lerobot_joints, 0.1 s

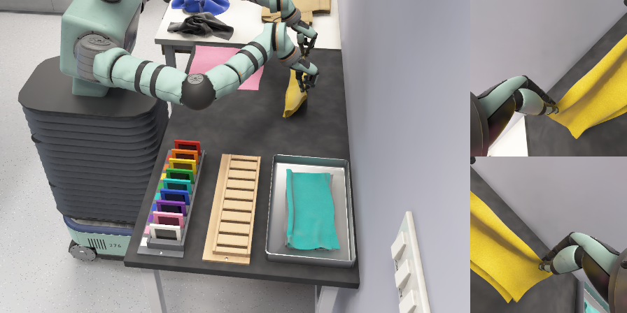R joints 95 46 -63 83 83 -91 85, 682 -106 101, 0 0 -100, 100 1 0, 0, tips 13 33 105, 14 44 106, 5 38 53. L joints 90 40 -52 81 79 -100 86, 682 91 101, 0 0 -100, -100 -1 0, 0, tips 12 -33 106, 14 -45 106, 5 -38 53. Torso joints 136. Base. Camera 594 -1307 973, -7 71 -70, 100 10 0
{"right_j1.pos": 95.1, "right_j2.pos": 46.2, "right_j3.pos": -62.8, "right_j4.pos": 82.8, "right_j5.pos": 83.2, "right_j6.pos": -90.6, "right_j7.pos": 84.9, "right_grip.pos": 0, "right_thumb_x.pos": 12.6, "right_thumb_y.pos": 33.1, "right_thumb_z.pos": 105.1, "right_index_x.pos": 13.9, "right_index_y.pos": 43.7, "right_index_z.pos": 105.7, "right_middle_x.pos": 5.0, "right_middle_y.pos": 37.7, "right_middle_z.pos": 52.7, "left_j1.pos": 90.0, "left_j2.pos": 39.8, "left_j3.pos": -52.3, "left_j4.pos": 81.0, "left_j5.pos": 78.8, "left_j6.pos": -99.8, "left_j7.pos": 85.8, "left_grip.pos": 0, "left_thumb_x.pos": 12.3, "left_thumb_y.pos": -33.5, "left_thumb_z.pos": 105.9, "left_index_x.pos": 13.7, "left_index_y.pos": -45.0, "left_index_z.pos": 106.0, "left_middle_x.pos": 5.2, "left_middle_y.pos": -37.7, "left_middle_z.pos": 53.1, "t1.pos": 136.4, "forward.pos": 0.0, "left.pos": 0.0, "turn_left.pos": 0.0}

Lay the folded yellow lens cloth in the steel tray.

{"right_j1.pos": 96.6, "right_j2.pos": 47.2, "right_j3.pos": -62.2, "right_j4.pos": 83.9, "right_j5.pos": 83.3, "right_j6.pos": -91.8, "right_j7.pos": 85.4, "right_grip.pos": 0, "right_thumb_x.pos": 13.8, "right_thumb_y.pos": 45.4, "right_thumb_z.pos": 100.9, "right_index_x.pos": 15.9, "right_index_y.pos": 31.3, "right_index_z.pos": 100.9, "right_middle_x.pos": 5.0, "right_middle_y.pos": 37.7, "right_middle_z.pos": 52.6, "left_j1.pos": 91.7, "left_j2.pos": 40.2, "left_j3.pos": -51.7, "left_j4.pos": 82.1, "left_j5.pos": 79.1, "left_j6.pos": -101.4, "left_j7.pos": 86.9, "left_grip.pos": 0, "left_thumb_x.pos": 13.4, "left_thumb_y.pos": -49.7, "left_thumb_z.pos": 100.9, "left_index_x.pos": 16.4, "left_index_y.pos": -29.2, "left_index_z.pos": 100.3, "left_middle_x.pos": 5.2, "left_middle_y.pos": -37.8, "left_middle_z.pos": 53.0, "t1.pos": 136.4, "forward.pos": 0.0, "left.pos": 0.0, "turn_left.pos": 0.0}
